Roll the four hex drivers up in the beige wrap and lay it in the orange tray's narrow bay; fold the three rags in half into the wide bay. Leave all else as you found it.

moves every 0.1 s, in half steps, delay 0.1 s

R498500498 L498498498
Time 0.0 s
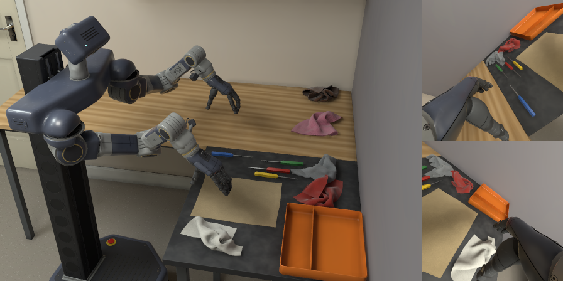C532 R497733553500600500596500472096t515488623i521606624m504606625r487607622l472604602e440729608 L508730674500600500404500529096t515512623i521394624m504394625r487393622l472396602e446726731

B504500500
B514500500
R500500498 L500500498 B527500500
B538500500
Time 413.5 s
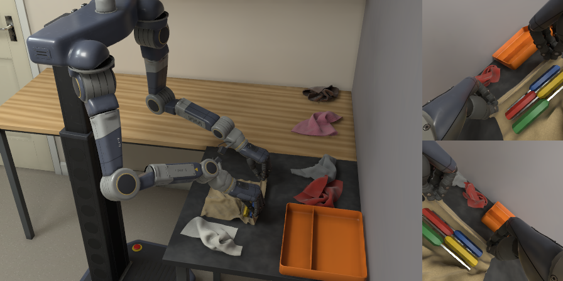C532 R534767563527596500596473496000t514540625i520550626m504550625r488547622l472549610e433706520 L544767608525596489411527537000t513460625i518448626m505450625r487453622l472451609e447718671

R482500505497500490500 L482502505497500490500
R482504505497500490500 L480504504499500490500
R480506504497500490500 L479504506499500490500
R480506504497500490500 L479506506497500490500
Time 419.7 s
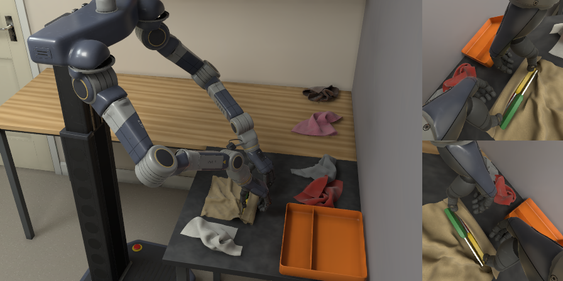C532 R532770572487599503597513520040t515520624i521574625m504574625r487575622l472577609e459688515 L538770600487599502420488559040t515481624i521426625m504426625r488426622l472423609e491697684

R480498504e494500494 L480500502502500500500
R482498503e492502495 L482498503
R482500505e490504495 L482498505
R482500503e490504495 L482500505
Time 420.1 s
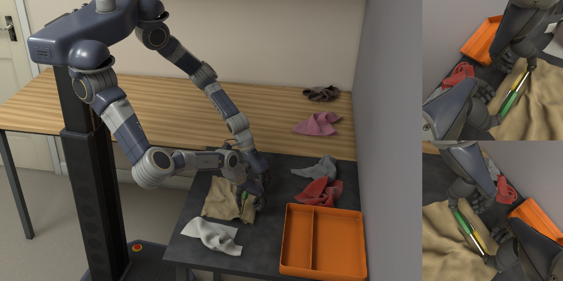C532 R529770573487599503597512520040t515520624i521574625m504574625r487575622l472577609e457688514 L535770601487599503420488559040t515481624i521426625m504426625r488426622l472423609e489698685

R480500504e490506497 L482500503
R480498504500502500500e490504497 L482500505500498498500
R482498505 L482500505
R482500505 L482500505
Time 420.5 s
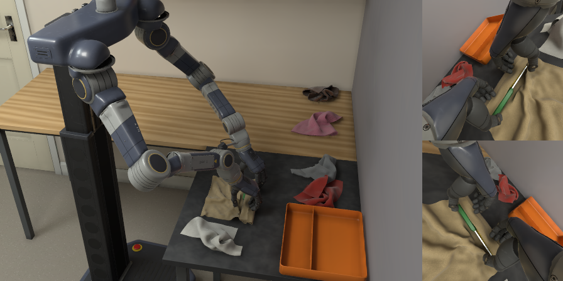C532 R525770574487599503597512520040t515520624i521574625m504574625r487575622l472577609e455690513 L531771602487599503420488559040t515481624i521426625m504426625r488426622l472423609e486700687

R484500505 L482500503
R490500501
L496500502
hold
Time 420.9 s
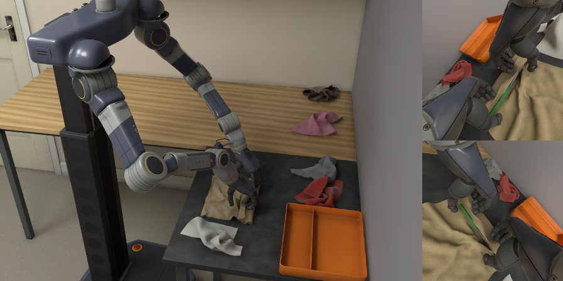C532 R522771575487599503597512519040t515520624i521574625m504574625r487575622l472577609e453691512 L528771602488599503420488558040t515481624i521426625m504426625r488426622l472423609e483701688

R498498500
L498498500
hold
R492498501 L492498501
R486498503500498498500 L486498503
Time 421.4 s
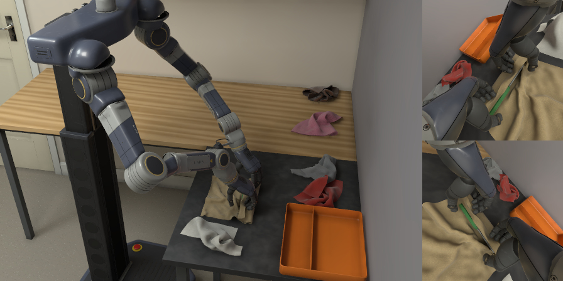C532 R522770575487599503597512519040t515520624i521574625m504574625r487575622l472577609e453691512 L528771602487599503420488558040t515481624i521426625m504426625r488426622l472423609e483701688

R482498505 L482498503
R482498505 L482498503500502500500
R482498505 L482500505
R482500503 L482500505
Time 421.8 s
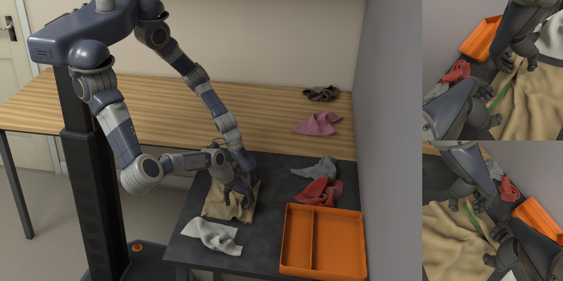C532 R519770575488599503597512520040t515520624i521574625m504574625r487575622l472577609e450692511 L525771603488599503420488559040t515481624i521426625m504426625r488426622l472423609e481702689

R482500503 L482500503
R484500505 L484500505
R484500503 L482500505e500498504
R484502503 L484502505e500498504
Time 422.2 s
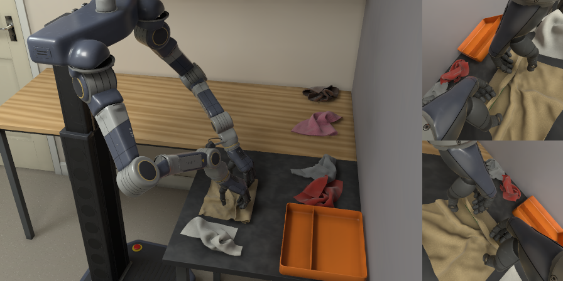C532 R515770576488599503597512520040t515520624i521574625m504574625r487575622l472577609e448693511 L521771604487599503420488559040t515481624i521426625m504426625r488426622l472423609e479702691

R484504505 L486504505
R484504505 L484504503m500499501
R488502503 L488504503502500502500
L494502502m500498501
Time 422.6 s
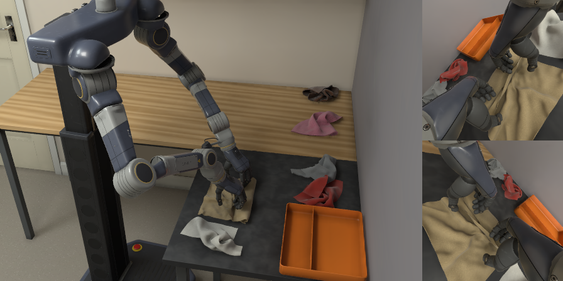C532 R512771577488599503597512520040t515520624i521574625m504574625r487575622l472577609e445694511 L518771604487599503420488559039t515481624i521426625m504427625r488426622l472423609e477702692

Lm500497501
Lr500499500
R500498500 Lm500496501
hold
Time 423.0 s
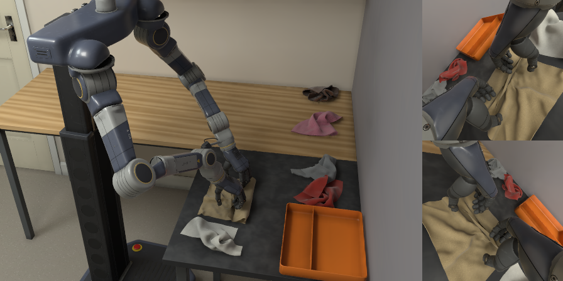C532 R511771577487599503597512520040t515520624i521574625m504574625r487575622l472577609e445695511 L517771604487599504420487559039t515481624i521426625m504427625r488425622l472423609e478702692

hold
Lm500496502
R498494500t500505500i500496500m500495500r500495500l500495500 L498498502t500495500i500504500m500503501r500505500l500504500
R498482500e509488491 L498486502m500504500
R498476500t500502500i500500501m500501500r500495500l500495500 L500478500t500499500i500501500m500501500r500505500l500505500
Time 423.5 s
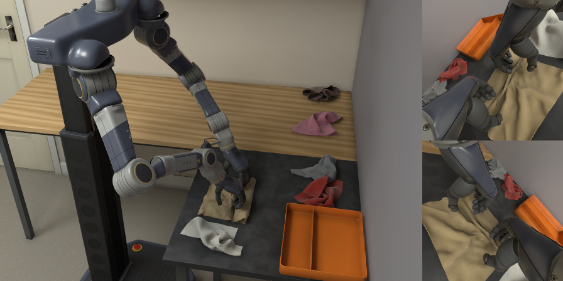C532 R511771577487599503597512520038t515521624i521573625m504573625r487573622l472575609e445694511 L517771605487599504420487559038t515480624i521427625m504427625r488426622l472424609e477702692

R498478500t500508499i500497500m500499500r500496500l500496500 L500476500t500496500i500502500m500502500r500505500l500506500
R496482498t500502500i500498500r500497500 L496482502t500499500r500501500l500501500
R492488497500502498500t500508498i500495498m500496499r500497500l500497500 L492490505498496498500t500494499i500503499m500502499r500503500l500503500
R485494493500506496500t500497500i500499500m500499500r500503500l500503500 L487496513498492496500t500501500i500501500m500501500r500498500l500498500
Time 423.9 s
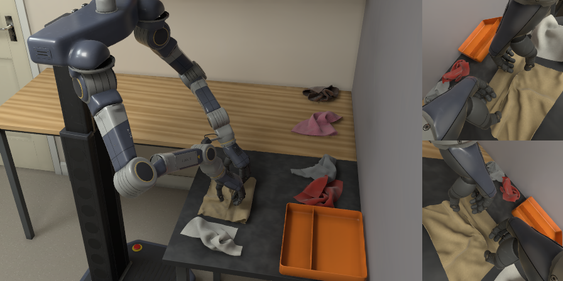C532 R511766577488599503597512520028t515528624i521570625m504571625r487567622l472569609e446692509 L517767605487599504420487559030t515475624i521430625m504430625r488432622l472430609e478702693

R477496488500510494500i500501500r500503500l500503500 L480496521496490494500t500501500
R469496484501514492500 L476496530497486492500
R461498481501518490500 L469498536495482492500
R458498477501522488500 L463498541493480489500
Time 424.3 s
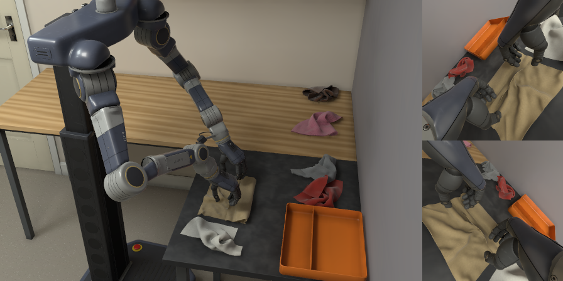C532 R507765574492600504599507513029t515525624i521569625m504570625r487569622l472571609e438695507 L514766609491600500415492553029t515475624i521431625m504431625r488431622l472429609e470703697

R454498472501524486500 L458498545493478487500
R459498479501520490500 L465498537495480490500e463484533
R479500490 L481500519
hold
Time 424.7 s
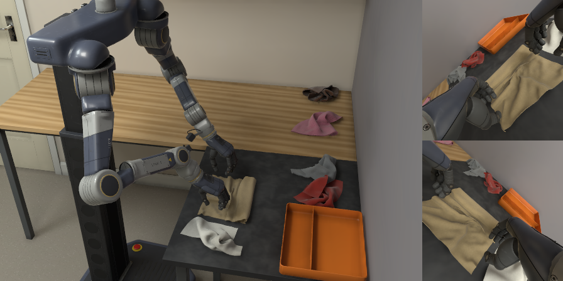C532 R498765569502600506600498497030t515525624i521569625m504570625r487570622l472571609e421699507 L506765618500600494408503539029t515475624i521431625m504431625r488430622l472429609e458700705

R502502500500500500500
hold
L498498502
R490498505500496502500t500494500i500505500m500505500r500505500l500505500 L490498497500504502500t500505500i500495500m500495500r500495500l500495500
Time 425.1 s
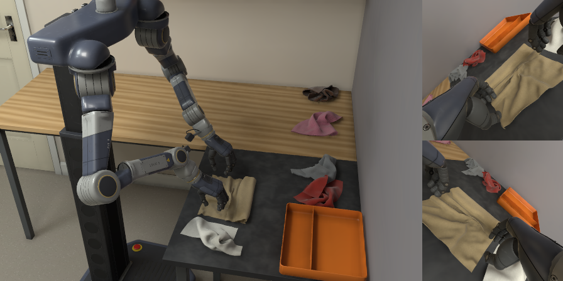C532 R498765569502600506600498496030t515525624i521569625m504570625r487570622l472571609e421699507 L506766618500600494408502538029t515475624i521431625m504431625r488430622l472429609e459700706

R481500515498488506500 L481500491502510506500
R476502522497484508500r500504500l500504500 L473500484505514508500
R476502522499484510500 L473502482505516508500
R476504522499484510500 L473504482504516506500l500499500
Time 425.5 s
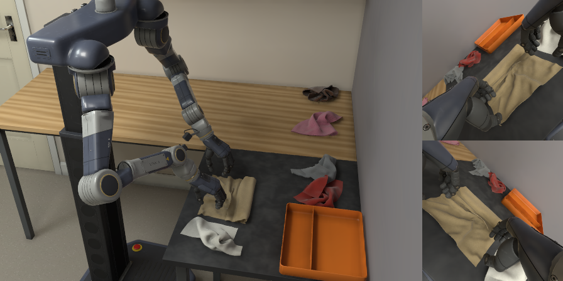C532 R495765571499600504600501503040t515520624i521574625m504574625r487574622l472576609e423698506 L503766616496600496410498544038t515480624i521426625m504426625r488426622l472424609e461700705

R476504520499486508500 L475504484504514506500
R478506520499488508500 L477504486504512506500
R481506519500490506500 L479506488504510506500
R483508515500492504500 L481506489504510506500
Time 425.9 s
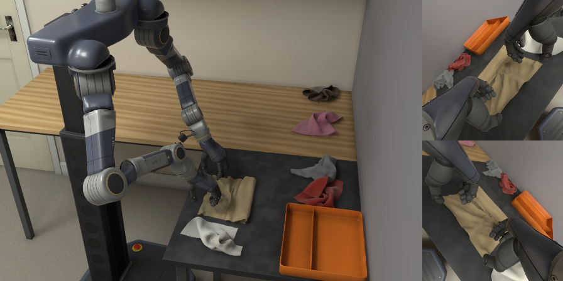C532 R490767576491600503599508514040t515519624i521574625m504574625r487575622l472577609e426697505 L497767613491600500416492553039t515480624i521426625m504426625r488425622l472423609e465700704

R485508513500492504500 L483506491502508504500
R487508513500494504500 L485508491502506502500
R489508511500496502500 L486508493
R491508509 L488508493500502500500
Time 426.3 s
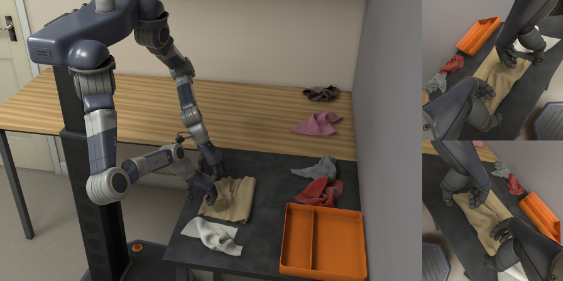C532 R487769579488599502597511519040t515519624i521574625m504574625r487575622l472577609e428697506 L494769611487599503419488558039t515480624i521426625m504426625r488425622l472423609e467700702

R493508508 L488508495
R493510508 L490510495
R496514506 L494514498
R496518504 L496518500
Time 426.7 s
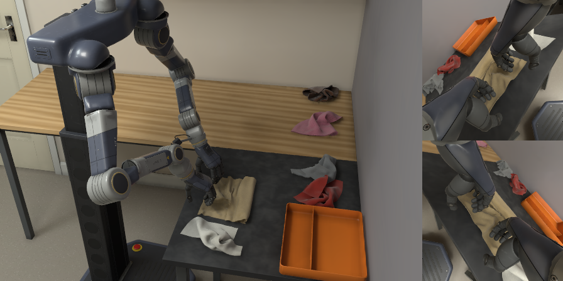C532 R485771581488599502597512520040t515519624i521574625m504574625r487575622l472577609e428698507 L492771609487599503420488559039t515480624i521426625m504426625r488425622l472423609e467702701

R498520502 L496520500
R498518500 L498518500
hold
R498502500 L498502502
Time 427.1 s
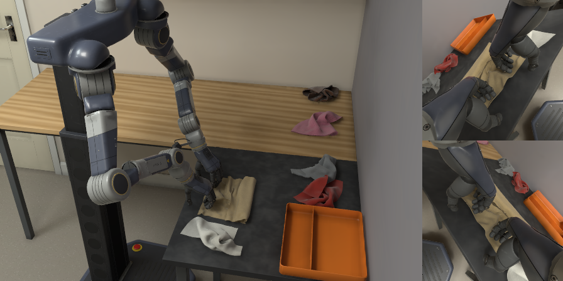C532 R485775581488599502597512520040t515519624i521574625m504574625r487575622l472577609e428700509 L491775609487599503420488559039t515480624i521426625m504426625r488425622l472423609e466702700

Lm500499500
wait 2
L500500500
hold
L498500500
R498502500 L496500500
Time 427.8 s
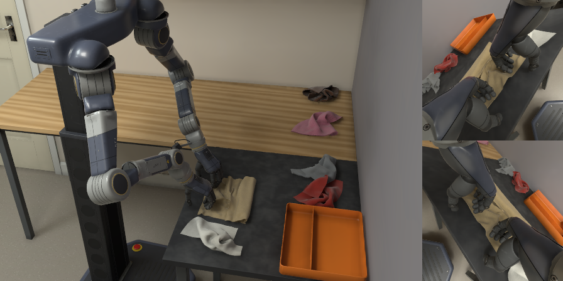C532 R485775581488599502597512520040t515519624i521574625m504574625r487575622l472577609e427700509 L491775609487599503420488559039t515480624i521426625m504426625r488425622l472423609e466702700

R496502502 L494500502
R492500501 L494500502
R490500501 L492500503
R490500501m500500501 L490500503
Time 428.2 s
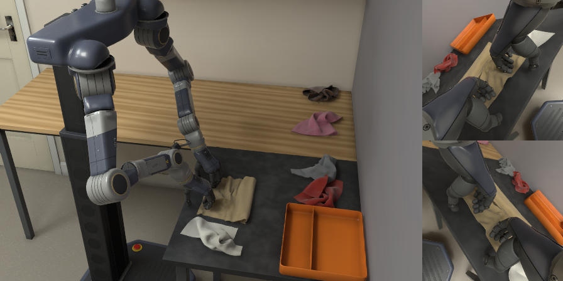C532 R484775581488599502597512520040t515519624i521574625m504574625r487575622l472577609e427700509 L491775609488599503420488559039t515480624i521426625m504426625r488425622l472423609e466702700

R488500503 L488500503
R486500503 L486500503
R484502503 L486500505
R482502503m500501500 L484500505
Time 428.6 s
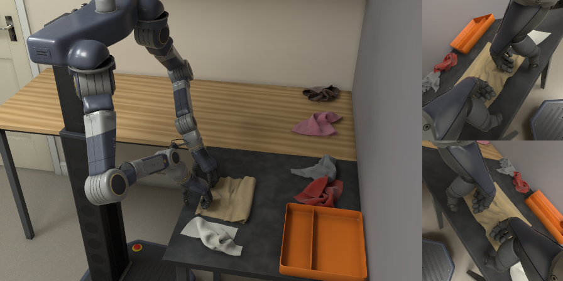C532 R482775582488599502597511520040t515519624i521574625m504574625r487575622l472577609e426700508 L488775610488599503420488559039t515480624i521426625m504426625r488425622l472423609e466702701

R480502502500500502500 L479500506500500502500e528486504
R480502502 L479500506e562474501
R486500501m500501501 L490500503500500500500e550478496
L496500500e520492496
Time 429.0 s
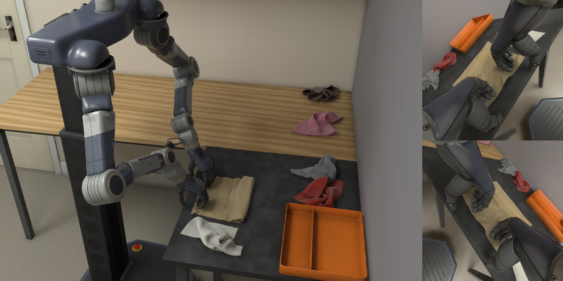C532 R478775582488599502597512520040t515519624i521574625m504574625r487575622l472577609e425700508 L485775611487599503420488559040t515480624i521426625m504425625r488425622l472423609e472699701

hold
hold
R504488506 L502486502
R513474511 L510474505
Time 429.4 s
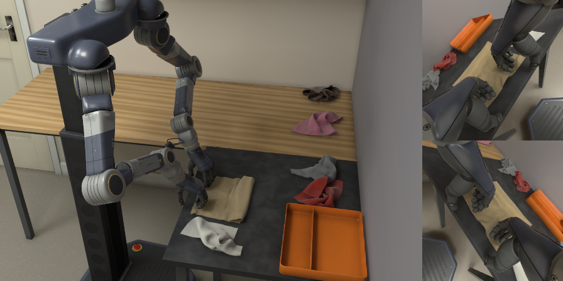C532 R478775582487599502597512520041t515519624i521574625m504575626r487575622l472577609e424699508 L484775611487599503420488559040t515480624i521426625m504425625r488425622l472423609e474698701

R527470508e524496500 L524472500
R538474499502500500500m500499499e528492498 L537474495
R553478490e528492498 L553476490
R563480485e532492500 L563480485
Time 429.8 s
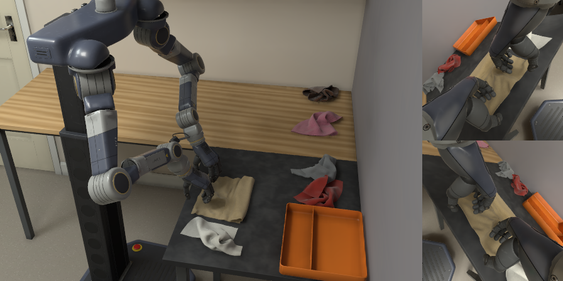C532 R485769583487599503597512520040t515519624i521574625m504575625r487575622l472577609e429699508 L491769611487599503420488559040t515480624i521426625m504425625r488425622l472423609e477696702

R565484483 L565484483
R563488485 L563488485
R559494484 L561494487
R555498486 L557500488
